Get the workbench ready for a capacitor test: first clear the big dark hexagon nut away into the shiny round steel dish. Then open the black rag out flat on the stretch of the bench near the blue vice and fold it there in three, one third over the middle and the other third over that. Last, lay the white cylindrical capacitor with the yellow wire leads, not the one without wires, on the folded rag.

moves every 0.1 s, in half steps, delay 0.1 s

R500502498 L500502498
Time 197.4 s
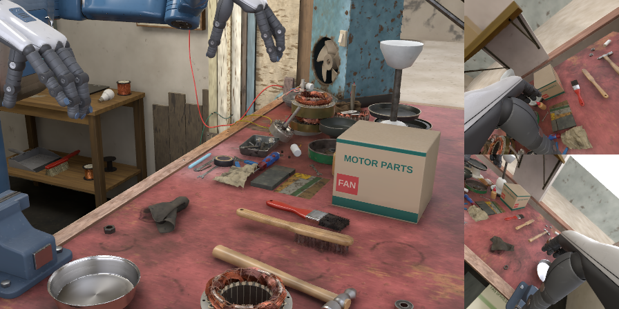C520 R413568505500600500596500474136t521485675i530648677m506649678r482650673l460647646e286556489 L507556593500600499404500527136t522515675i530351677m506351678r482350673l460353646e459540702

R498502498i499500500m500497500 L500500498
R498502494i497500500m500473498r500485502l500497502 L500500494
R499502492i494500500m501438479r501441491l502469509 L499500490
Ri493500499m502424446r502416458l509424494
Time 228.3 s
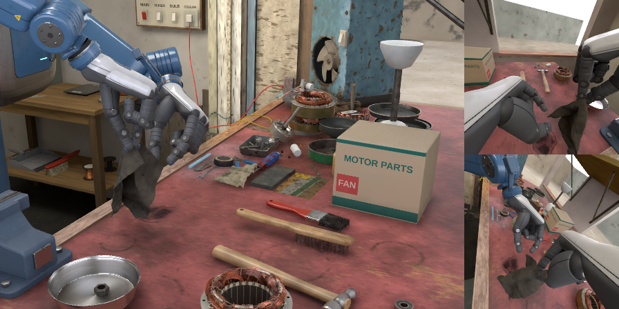C520 R449592522500600500592500538000t519559677i526574679m509564589r486561580l469559572e325481499 L463608543468574441412499547013t521459677i530409678m501439605r484443594l469444585e437602696

L492516467
L496510480
hold
hold
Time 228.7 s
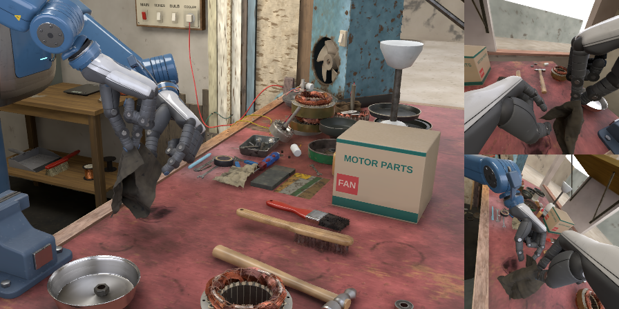C520 R449592522500600500592500538000t519559677i526574679m509564589r486561580l469559572e326481499 L461610536468574441412499547013t521459677i530409678m501439605r484443594l469444585e435602691

hold
hold
hold
L500502496r501500500
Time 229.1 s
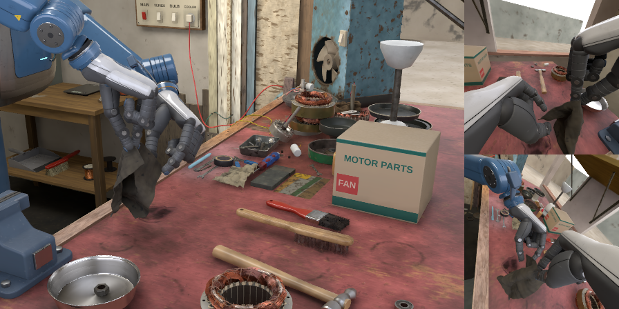C520 R449592522500600500592500538000t519559677i526574679m509564589r486561580l469559572e325481499 L462610536469574441411500546013t521459677i530409678m501439605r484443594l469444585e435602691

hold
hold
hold
hold
hold
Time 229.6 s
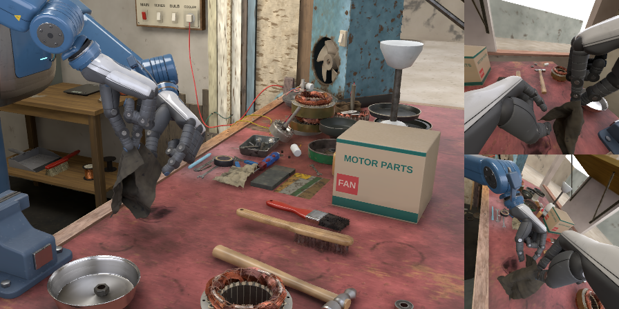C520 R449592522500600500592500538000t519559677i526574679m509564589r486561580l469559572e325481499 L462610536469574441411500546013t521459677i530409678m501438605r485443594l469444585e435602691

hold
hold
Lt500499500i499494500
Lt500495500i499498500
Lt500494500i499498500
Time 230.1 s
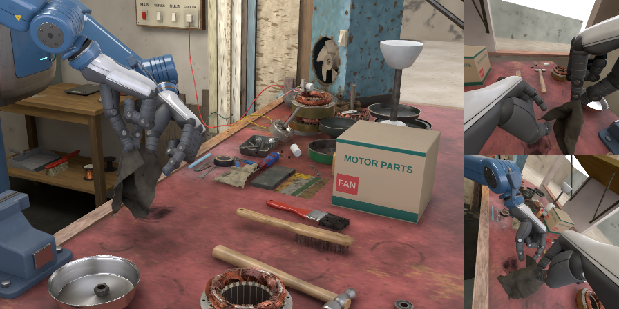C520 R449592522500600500592500538000t519559677i526574679m509564589r486561580l469559572e325481499 L462610536469574441411500546014t521458677i530406678m501438605r485443594l469444585e435602691

Lt500495500i499499500
Lt500495500
Lt500495500r499500500
Li499499500
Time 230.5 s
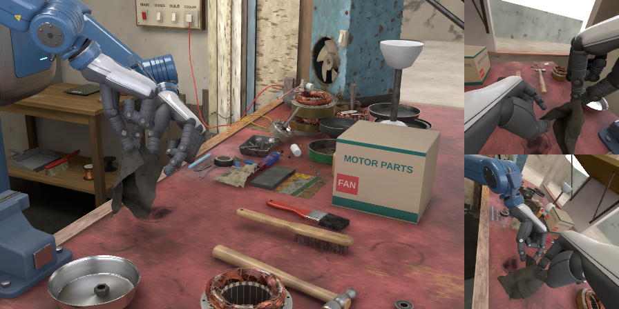C520 R449592522500600500592500538000t519559677i526574679m509564589r486561580l469559572e325481499 L462610536469574441411500546008t521451677i530404678m501439605r485443594l469444585e435602691

Lt500496500i499499500
Lt500496500
Lt500496500i499499500
Lt500496500i499494500
